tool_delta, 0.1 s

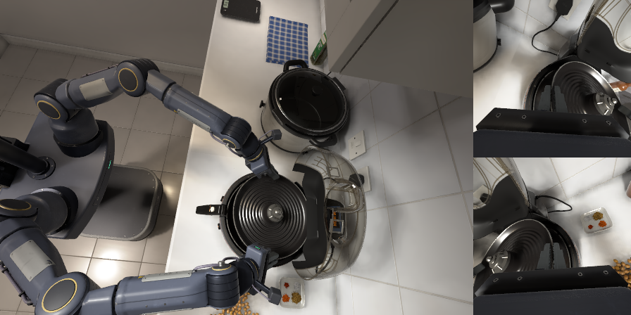R 202 695 -47, 71 68 19, -13 40 -91, 6. L 221 696 210, 67 67 -31, -2 -41 -91, 6. Camera 880, 12 93 35, 99 -13 0

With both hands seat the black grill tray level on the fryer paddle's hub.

R500500501500500500494 L500500502500500499494
